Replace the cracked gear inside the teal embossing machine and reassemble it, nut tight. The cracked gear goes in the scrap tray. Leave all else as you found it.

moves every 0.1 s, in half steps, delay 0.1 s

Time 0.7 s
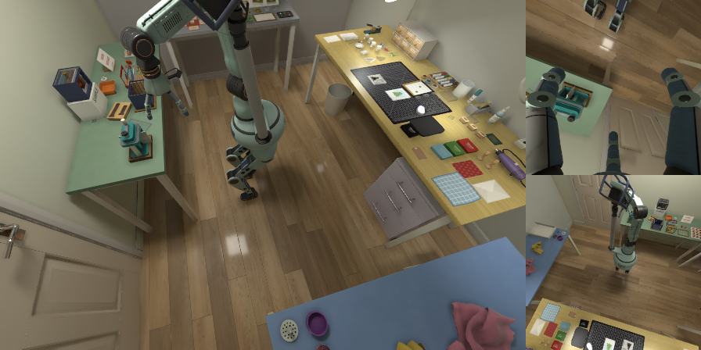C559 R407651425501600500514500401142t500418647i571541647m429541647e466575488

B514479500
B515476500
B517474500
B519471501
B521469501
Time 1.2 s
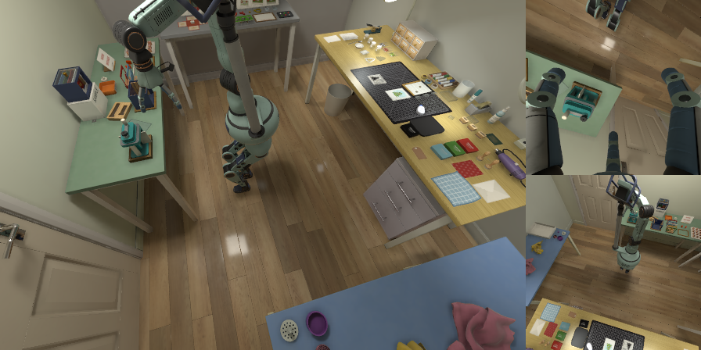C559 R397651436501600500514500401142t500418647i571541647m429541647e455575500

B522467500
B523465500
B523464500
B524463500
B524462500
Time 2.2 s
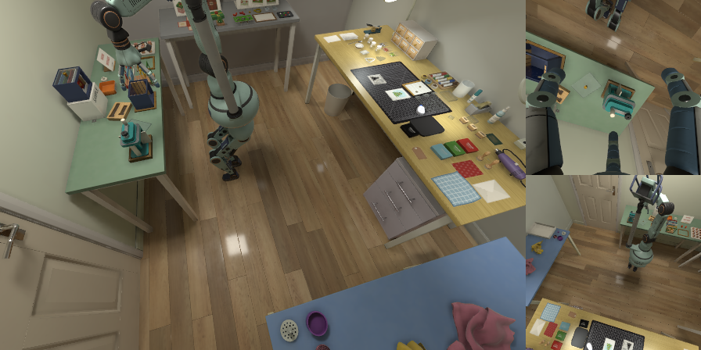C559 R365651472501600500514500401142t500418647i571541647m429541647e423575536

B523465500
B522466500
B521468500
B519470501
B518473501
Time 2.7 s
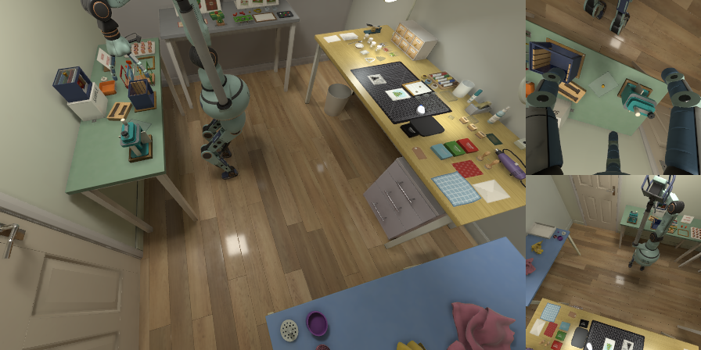C559 R350651489501600500514500401142t500418647i571541647m429541647e408575552

B516476500
B514478500
B512481500
B510484500
B508488500
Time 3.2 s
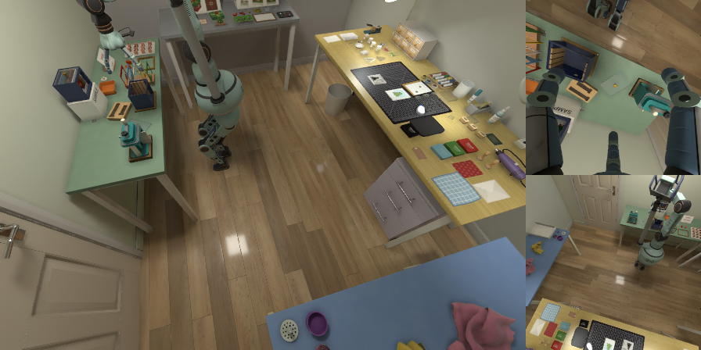C559 R341651500501600500514500401142t500418647i571541647m429541647e399575563

B506491500
B504495500
hold
hold
hold
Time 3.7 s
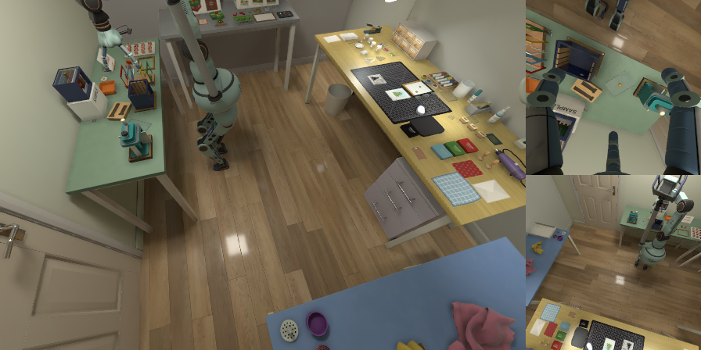C559 R338651503501600500514500401142t500418647i571541647m429541647e397575565

hold
hold
hold
hold
B501499500
B506494500
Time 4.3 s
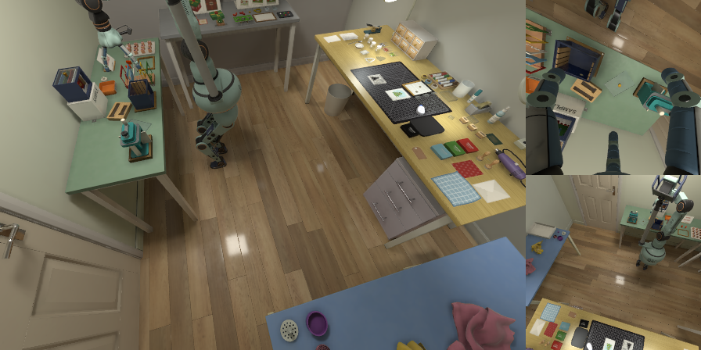C559 R338651502501600500514500401142t500418647i571541647m429541647e397575565

B514486500
B521480500
B523479500
B519482500
B509491500
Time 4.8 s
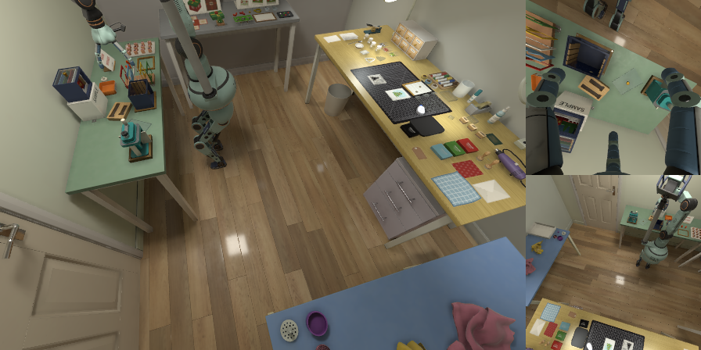C559 R326651511501600500514500401142t500418647i571541647m429541647e386575573

hold
hold
hold
hold
hold
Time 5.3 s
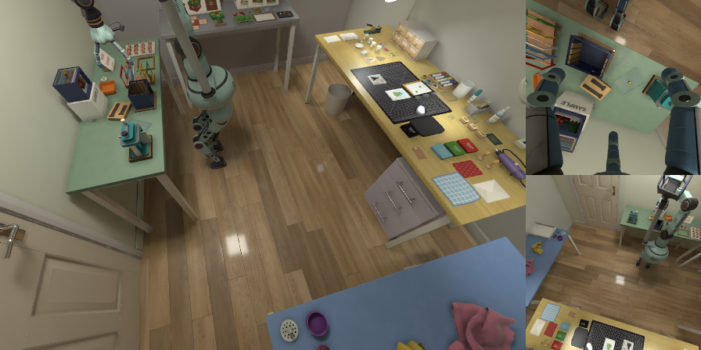C559 R327651511501600500514500401142t500418647i571541647m429541647e386575573

hold
R503502489500502500500t500503500i497498500m503498500
R504506476t500512500i490494500m510494500
R506510453500506500500i490494500m510494500
R510516431500508500500t500510499i491495499m509495499
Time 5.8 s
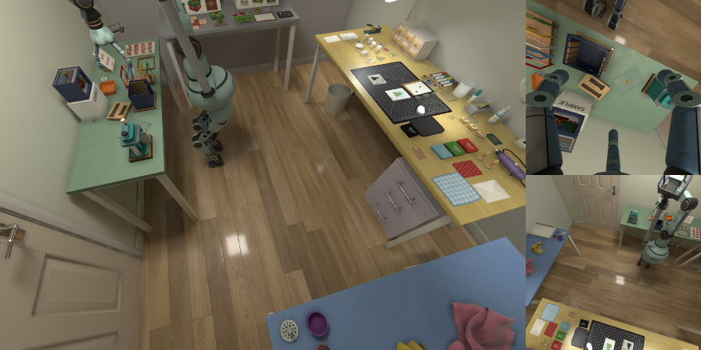C559 R327652505501600500512500401127t500428647i562536647m438536647e383576570

R514520409500510500500t500507500i491495500m509495500
R517524396498512501500t500505500i490495500m510495500
R519526387498514501500t500505500i490494500m510494500
R519526383498514501500t500506500i496498500m504498500
R517526383498514501500t500508500i496498500m504498500
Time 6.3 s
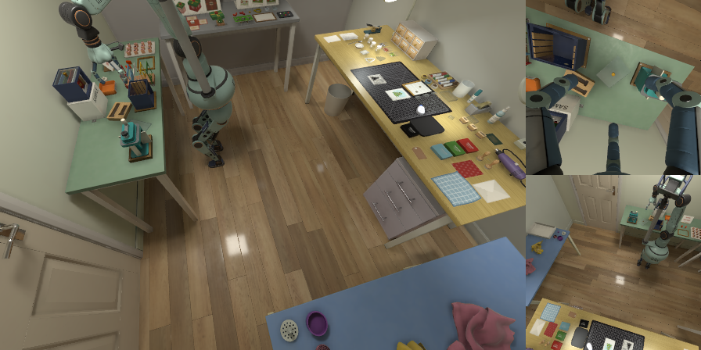C559 R332658477500600501500501400101t500438647i549528647m451528647e373580552

R518526385498514499500i499500500m501500500
R518526385498514499500t500507501i484491499m516491499
R518526385498514501500t500501500i499499500m501499500
R516524392498514501500t500503500i495497500m505497500
R516522400498512501500t500500499i506503500m494503500
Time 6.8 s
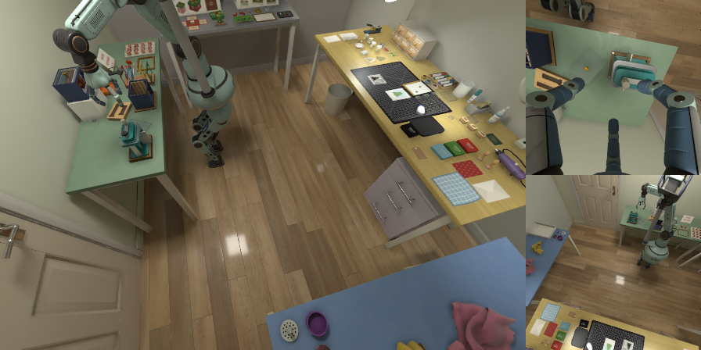C559 R337665446500600501487501401086t500446647i543525647m457525647e367592526

R513518418496512501500
R510514437496510501500
R505510459498506501500
R504506478
R501502489
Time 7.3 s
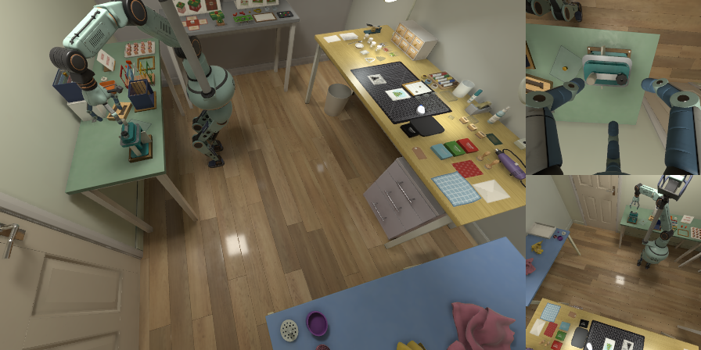C559 R339669430500600501480501402091t500446646i546527647m454527647e367602513

R501500496
hold
R500500500500502500500
hold
hold
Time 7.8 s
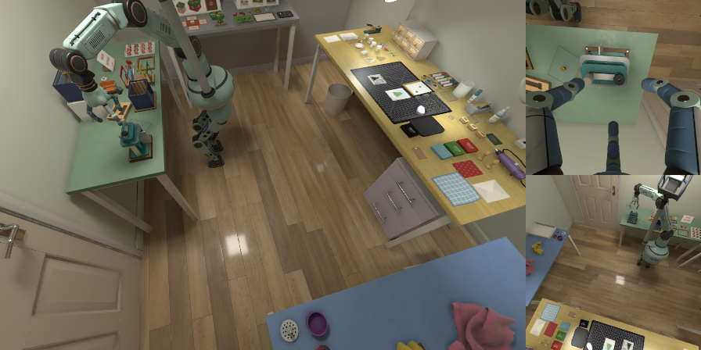C559 R339669430500600500479500402092t500446646i546527647m454527647e367602512

hold
R499504498499510498500t500512500i490494500m510494500
R501508498499524498500
R501510496500546500500t500512500i490494500m510494500
R501510496500568500500t500512500i490494500m511494500
R501510498498592501500t500512500i489494500m511494500
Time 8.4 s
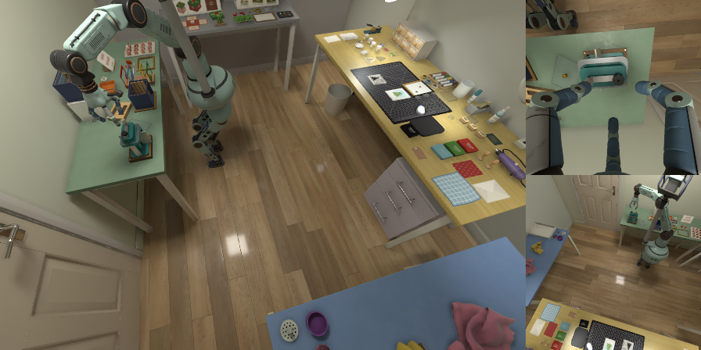C559 R339671429500600500454500411067t500459646i536521647m464521647e367603511

R501512498498606501500t500512500i489494500m511494500
R501510498500614500500t500504499i494497498m506497498
R501510496499614498500t500518494i478487490m522487490
R501510496498614499500t500504499i494496498m506496498
R501510498498614501500t500517493i480488490m520488490
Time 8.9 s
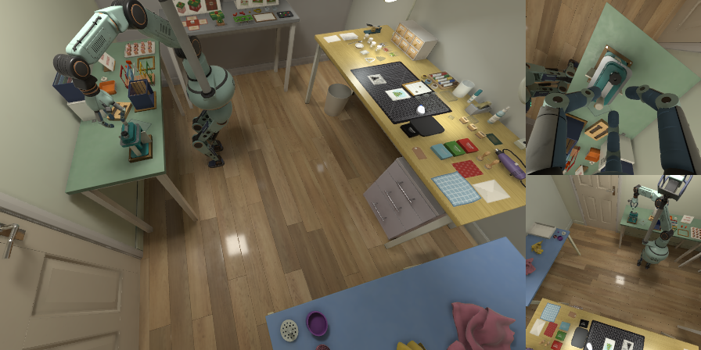C559 R339674428500600500400500494023t500479644i516510642m484509642e367604511

R501510498500614500500t500494503i507504504m494504504
R501512496499616498500i509505505m491506505
R499510496499614498500
R499510498500612500500
R501510498500600500500
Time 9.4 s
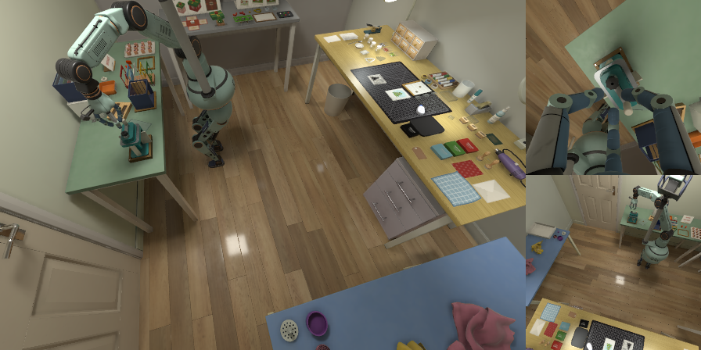C559 R340677427500600500448500585033t500474646i521512646m479512646e366605510

R503510495498580501500
R501510496498554501500m499500500
R501508498500532500500
R500506500500516500500
R500504500500506500500
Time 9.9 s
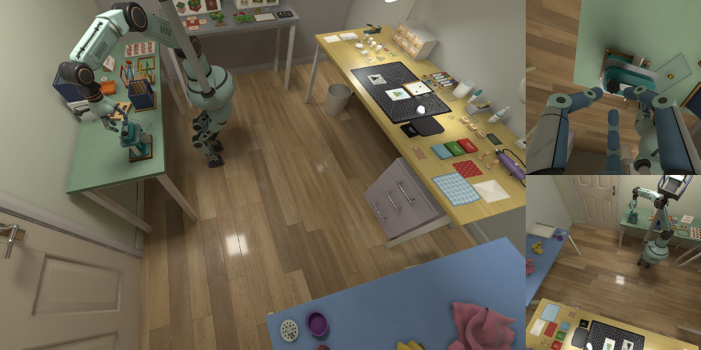C559 R340679426500600500501500600036t500474646i522512646m478513646e366606509

hold
hold
hold
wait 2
R500508500500502500500i501501500
R500518500500504500500
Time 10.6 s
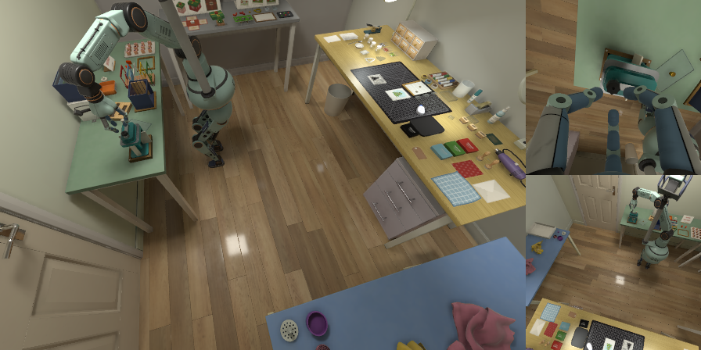C559 R340680426500600500503500600036t500474646i522513646m477513646e366606509

R500530500500506500500
R500538500500508500500
R500536500500506500500
R500530500
R500520500
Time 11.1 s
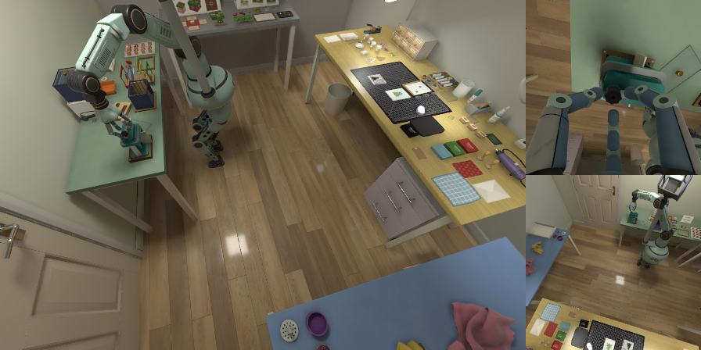C559 R340689426500600500508500600037t500474646i523513646m477513646e366607508

R500512500
R500506500
hold
hold
R500500500500498500500t500504500i496498500m504498500
R500500500500494500500
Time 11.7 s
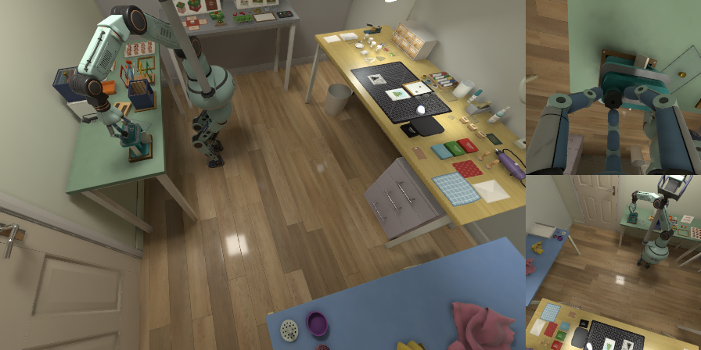C559 R340691427500600500508500600036t500474646i523513646m478513646e365608508

R500500500500488500500t500504500i496498500m504498500
R500500500500482500500t500504500i496498500m504498500
R500500500500466500500t500501500i499499500m501499500
R500500500500448500500t500504498i494496497m506496497
R500500500500420500500t500510496i488493494m512493494
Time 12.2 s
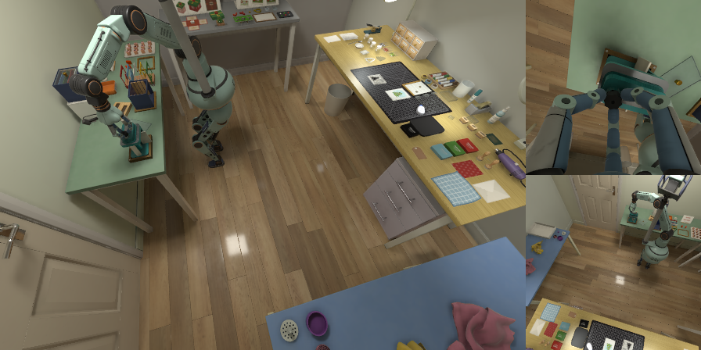C559 R340691427500600500486500599026t500479646i518511646m482510646e365608508

R500500500500394500500t500515493i482490490m518490490
R500498500501384502500i484490491
R500498500501382502500
R501498502501380502500
R501498502502380499500
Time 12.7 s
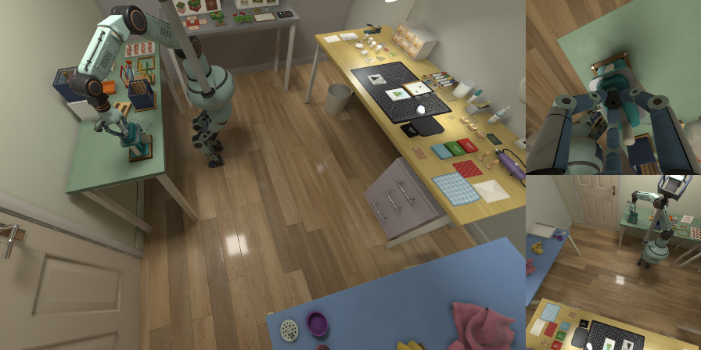C559 R340691426500600500409500541021t500481646i516509645m483509646e365607508

R500498500502384499500
R500498500500382500500
R501498502501380502500
R498498501501380502500
R498498501500382500500
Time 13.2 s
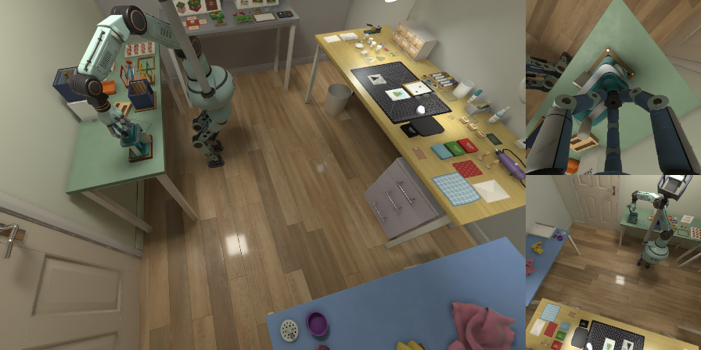C559 R340691426500600500424500435021t500481645i516509645m484509646e365608508

R498498501500384500500
R500498500501382502500
R500498500501382502500
R500498500502382501500
R500498500502382501500
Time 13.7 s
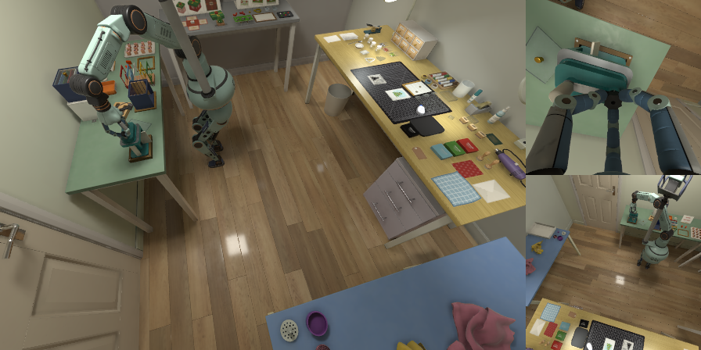C559 R340691427500600500524500403021t500481645i516509645m484509646e365608508

R500498500500382500500
R500498500500382500500i484492492
R500498500501382502500
R500498500501382502500
R500498500500382500500
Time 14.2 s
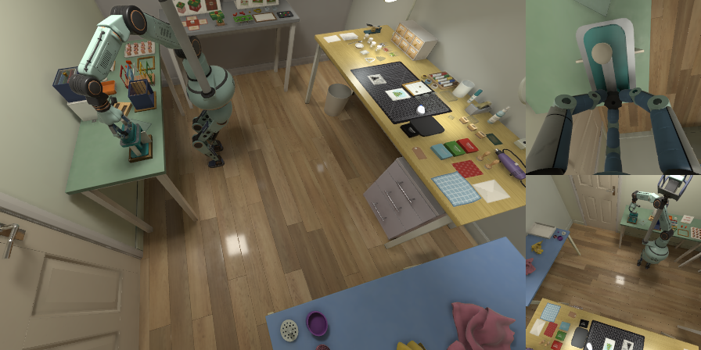C559 R340691427500600500598500479021t500481646i516509645m484509646e365607508

R500498500500382500500
R500498500501382502500
R502498499501386502500
R502500499500410500500
R500500500500438500500
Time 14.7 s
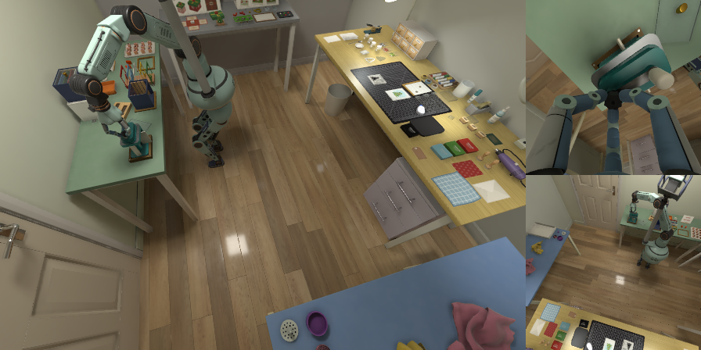C559 R340691427500600500564500577021t500481646i516509645m484509646e365608508

R500498500500470500500
R500498500500490500500
hold
hold
hold
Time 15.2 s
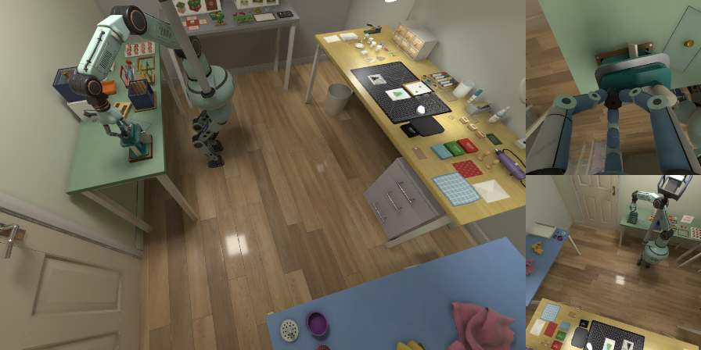C559 R340691426500600500548500588021t500481646i516509645m484509646e365608508

hold
hold
R502498499
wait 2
R500498500500504500500t500507497i492496496m509496496
R500498500500506500500t500499500i499500500m501500500
R502498499500512500500t500498500i502501500m498501500
R502500499500518500500t500496500i503502500m496501500
R502500499500534500500t500497500m497501500
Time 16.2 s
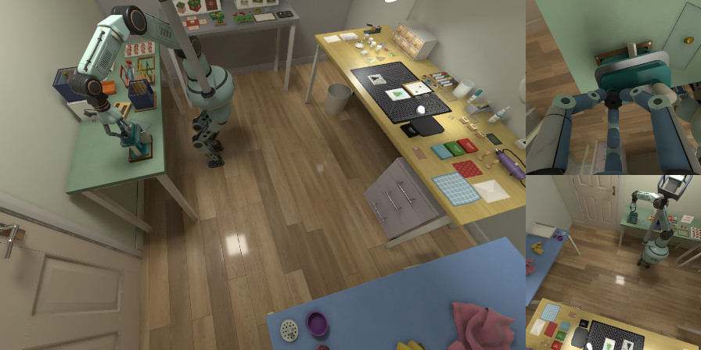C559 R340690426500600500554500584026t500479646i518510646m482510646e365608508

R500500500500552500500i501502500
R500500500500580500500i501501500m499501500
R500500500500604500500i502501500m499501500
R500500500498616499500t500498500i502501500m498501500
R500500500498616499500i502501500m498501500
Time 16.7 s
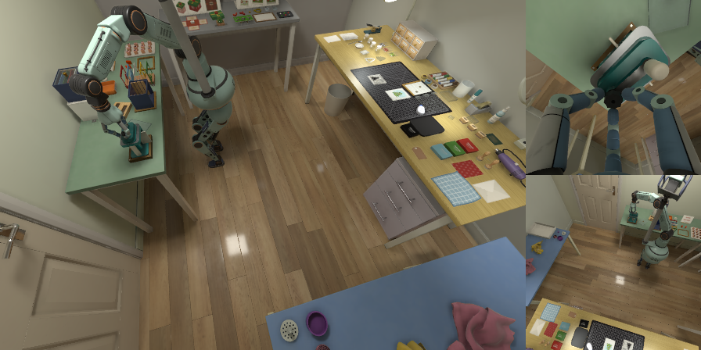C559 R340690426500600500596500528032t500476646i521512646m479512646e366607508

R501500502500616500500t500498501
R500502500500618500500i501501501
R500502500499618498500m499501501
R500500500499616498500
R500498500499616498500m500501500
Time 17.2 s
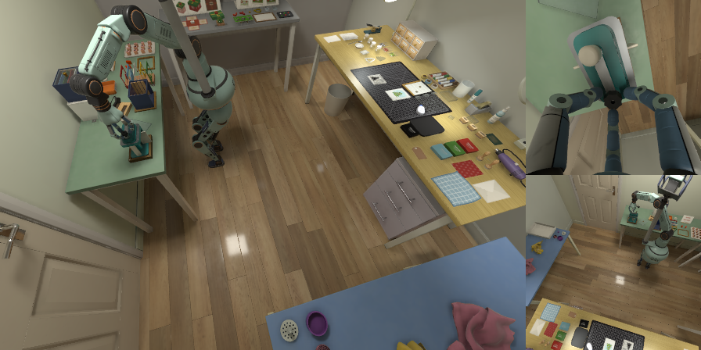C559 R340691426500600500568500426036t500474647i523513647m477513647e366607508

R500500500499618498500
R500500500500618500500
R500500500500618500500
R500500500498618501500
R500500500498620499500
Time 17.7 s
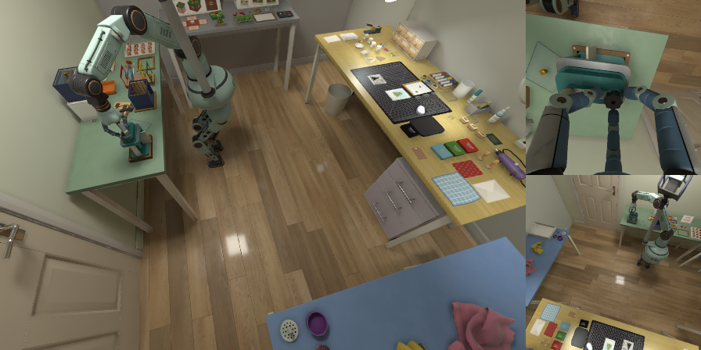C559 R340691426500600500464500407036t500474647i523513647m478513646e366607508

R500500500499618498500
R500500500499618498500
R500500500500618500500
R500500500500616500500
R500500500498616501500
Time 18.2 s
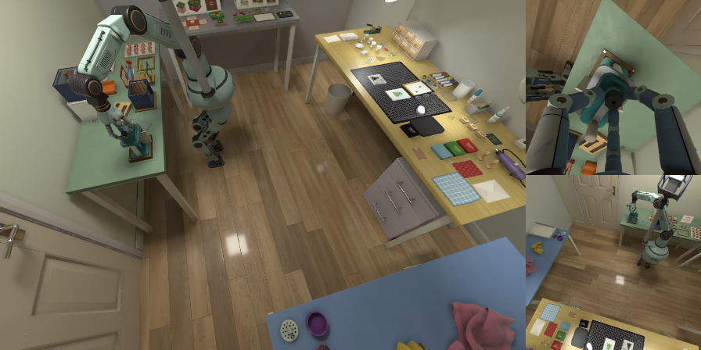C559 R340691427500600500400500493036t500474647i523513647m478513646e366608507

R500500500498618501500
R500500500499618498500
R500500500499618498500
R500500500500616500500
R500500500498612501500
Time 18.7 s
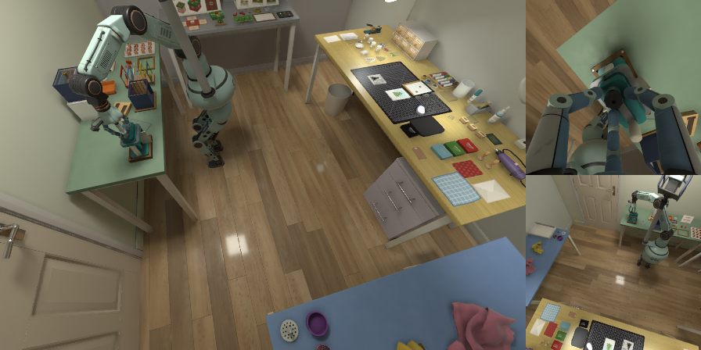C559 R340691426500600500450500586036t500474647i523513647m478513646e365608507

R500500500498588501500
R500500500500562500500
R500500500500532500500
R500500500500510500500
hold
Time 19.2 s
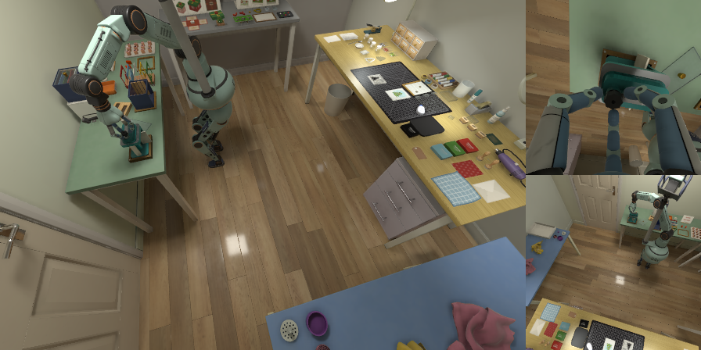C559 R340691426500600500508500600036t500474647i523513647m478513646e366607508

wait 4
R500502500
hold
hold
hold
R500500500500496500500t500506500i495497500m504497500
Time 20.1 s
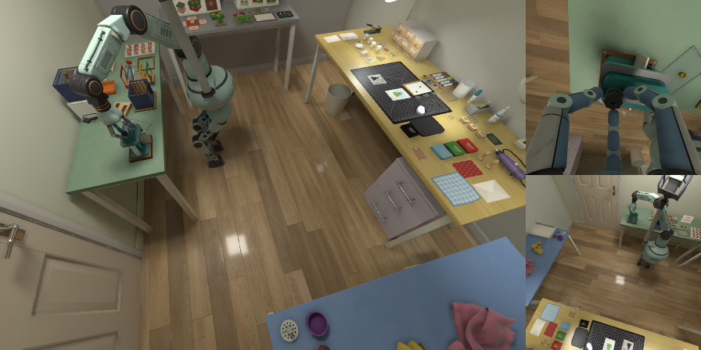C559 R340691427500600500508500600036t500474647i523513647m478513646e366607508

R500500500500494500500
R500500500500488500500t500506500i495497500
R500500500500482500500i497498499m504498500
R500500500500466500500t500504498i495497497m504498498
R500500500500448500500t500508496i490494495m508495496
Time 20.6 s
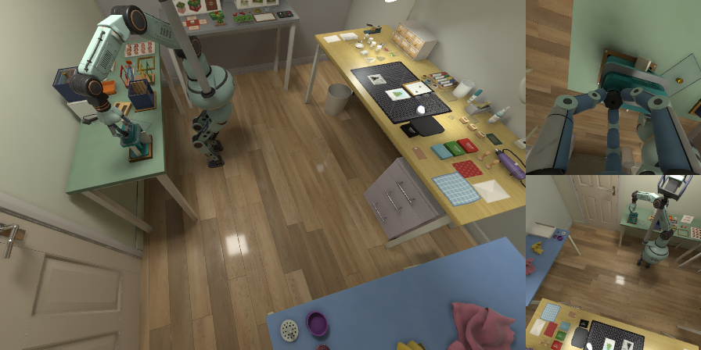C559 R340691427500600500491500600024t500480647i517511647m482510646e365607508

R502500499500420500500t500508496i490493495m508495496
R502498499500396500500t500509497i490492495m509495496
R502498499502384501500t500509496i489491494m510494495
R500498500501380502500t500510495i488490493m512494494
R500498500500382500500t500511494i486490492m513493493
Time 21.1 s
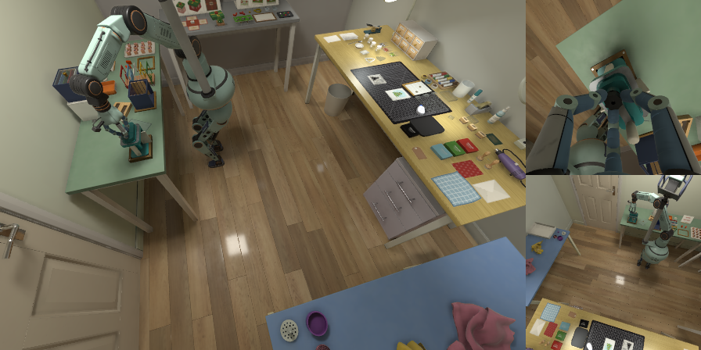C559 R340691426500600500414500550022t500482646i516511646m484510645e366608508

R500498500500384500500t500512495i486489492m514492493
R500498500501384502500
R500498500501382502500
R500498500502382499500
R500498500502382499500
